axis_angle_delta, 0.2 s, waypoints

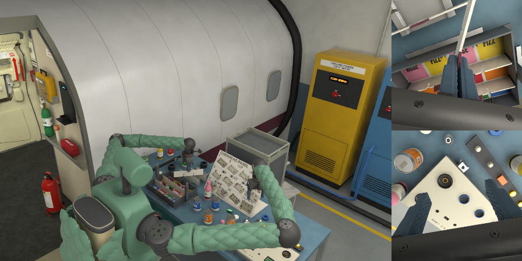R 738 -290 240, 0 0 -100, 87 -49 0, 76. L 737 274 145, 0 0 -100, -55 -84 0, 2. Base. Camera -604 -1103 1447, 63 62 -46, 71 -70 3

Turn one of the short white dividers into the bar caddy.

right position: 0.0 0.0 0.0; rotation: -0.02 -0.20 0.98 0.6
left position: -3.6 -0.9 0.1; rotation: 0.00 0.01 1.00 9.5; gripper: 0.0
base: 0.0 0.0 0.0
